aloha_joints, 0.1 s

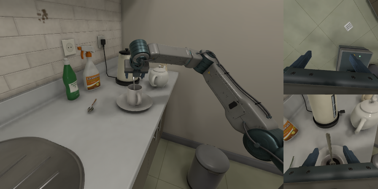R joints 10 117 94 -105 108 -81, 379 -739 1019, -17 -65 -74, -97 26 -1, 70. L joints -18 144 122 131 -48 25, 450 378 797, 0 0 -100, 0 -100 0, 110. Torso joints 427. Camera 618 -109 1274, -36 -80 -48, -92 39 5
[-0.311, 2.517, 2.130, 2.294, -0.839, 0.431, 1.00, 0.181, 2.037, 1.640, -1.838, 1.890, -1.419, 0.63, 0.427]

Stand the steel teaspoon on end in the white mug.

[-0.310, 2.514, 2.130, 2.292, -0.839, 0.432, 1.00, 0.168, 2.088, 1.626, -1.790, 1.874, -1.423, 0.63, 0.427]
